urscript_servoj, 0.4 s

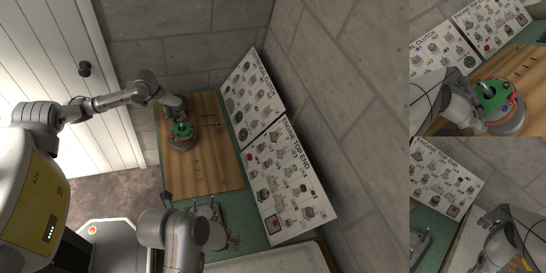R joints 78 53 -53 118 -118 96 -105, 553 -96 311, 0 0 -100, 100 0 0, 104, tips 9 -10 133, 25 112 135, 7 113 135, -11 113 131. L joints -12 44 20 129 55 -79 7, 450 482 114, 3 -11 -99, -99 13 -4, 1, tips 18 -38 122, 19 -62 124, 7 -49 69, -11 -46 62. Torso joints 731. Base. Camera 511 -262 1041, 6 57 -82, 100 -7 2
servoj([1.3682, 0.9227, -0.9301, 2.0539, -2.0660, 1.6759, -1.8332]) # right
rq_move(0) # right
set_thumb([0.009, -0.010, 0.133]) # right
set_index([0.025, 0.112, 0.135]) # right
set_middle([0.007, 0.113, 0.135]) # right
set_ring([-0.011, 0.113, 0.131]) # right
servoj([-0.2067, 0.7597, 0.3465, 2.2525, 0.9563, -1.3788, 0.1308]) # left
rq_move(253) # left
set_thumb([0.018, -0.038, 0.122]) # left
set_index([0.019, -0.062, 0.124]) # left
set_middle([0.007, -0.049, 0.069]) # left
set_ring([-0.011, -0.046, 0.062]) # left
set_torso([0.731])
set_base([0.000, 0.000, 0.0000])

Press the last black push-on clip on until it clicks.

servoj([1.3685, 0.9216, -0.9306, 2.0523, -2.0663, 1.6759, -1.8338]) # right
servoj([-0.2116, 0.7491, 0.3352, 2.2392, 0.9446, -1.3633, 0.1169]) # left
rq_move(255) # left
set_thumb([0.020, -0.063, 0.110]) # left
set_index([0.024, -0.039, 0.110]) # left
set_middle([0.007, -0.048, 0.071]) # left
set_ring([-0.011, -0.045, 0.062]) # left
set_base([0.000, 0.000, 0.0004])
